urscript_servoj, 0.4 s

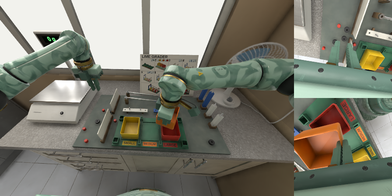R joints 103 25 -99 116 -116 98 -8, 369 -66 160, 0 -1 -100, -93 37 0, 2. L joints 88 46 -72 87 131 -130 -94, 521 289 213, 1 0 -100, 0 -100 0, 16. Torso joints 401. Base. Camera 128 3 532, 72 3 -70, 4 -100 0
servoj([1.7915, 0.4439, -1.7341, 2.0281, -2.0187, 1.7171, -0.1478]) # right
rq_move(251) # right
servoj([1.5438, 0.7980, -1.2539, 1.5138, 2.2915, -2.2651, -1.6343]) # left
rq_move(218) # left
set_torso([0.401])
set_base([0.000, 0.000, 0.0000])

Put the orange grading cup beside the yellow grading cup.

servoj([1.7290, 0.2402, -1.7818, 1.9698, -2.0528, 1.6269, -0.3222]) # right
rq_move(255) # right
servoj([1.5440, 0.7966, -1.2540, 1.5130, 2.2913, -2.2649, -1.6340]) # left
set_base([0.000, 0.000, 0.0004])
